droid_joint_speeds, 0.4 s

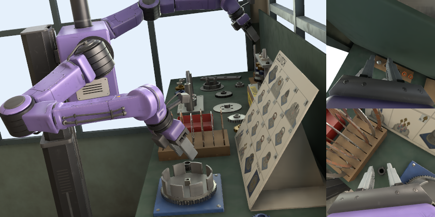R joints 109 147 70 130 71 84 -72, 271 -485 871, 46 26 -85, 50 -87 0, 38. L joints 112 20 49 43 102 63 0, 777 269 1017, 53 0 -85, 0 -100 0, 34. Torso joints 704. Base. Camera 84 -1526 1341, 13 94 -30, 98 -17 -13

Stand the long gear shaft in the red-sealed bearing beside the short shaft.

[0.00, 0.00, 0.00, 0.00, 0.00, 0.00, 0.00, 0.60, -0.07, 0.01, 0.00, 0.03, -0.01, -0.09, 0.06, 0.64, 0.000, 0.000, 0.000, 0.000]
